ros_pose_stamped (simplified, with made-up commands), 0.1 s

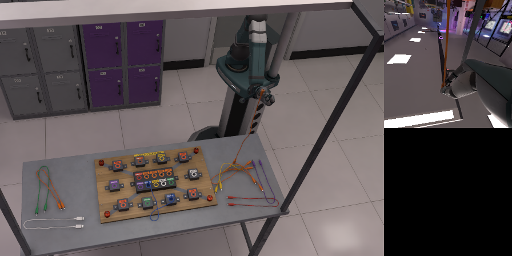R 370 474 614, 56 7 83, -12 99 0, 0, tips 15 39 125, 17 60 127, 7 45 63. Base. Camera 1409 1263 1846, -42 -48 -77, -83 55 10
pose: {position: {x: 0.3696, y: 0.4740, z: 0.6140}, orientation: {x: -0.019, y: 0.294, z: 0.059, w: 0.954}}
gripper: {position: 0.0000}
thumb: {thumb_x: 0.0151, thumb_y: 0.0391, thumb_z: 0.1247}
index: {index_x: 0.0168, index_y: 0.0598, index_z: 0.1267}
middle: {middle_x: 0.0069, middle_y: 0.0446, middle_z: 0.0627}
base: {forward: 0.0000, left: 0.0000, turn_left: 0.000}

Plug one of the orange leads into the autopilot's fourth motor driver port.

pose: {position: {x: 0.3696, y: 0.4740, z: 0.6141}, orientation: {x: -0.018, y: 0.294, z: 0.059, w: 0.954}}
thumb: {thumb_x: 0.0173, thumb_y: 0.0539, thumb_z: 0.1196}
index: {index_x: 0.0186, index_y: 0.0436, index_z: 0.1213}
middle: {middle_x: 0.0068, middle_y: 0.0446, middle_z: 0.0627}
base: {forward: 0.0001, left: 0.0000, turn_left: 0.000}
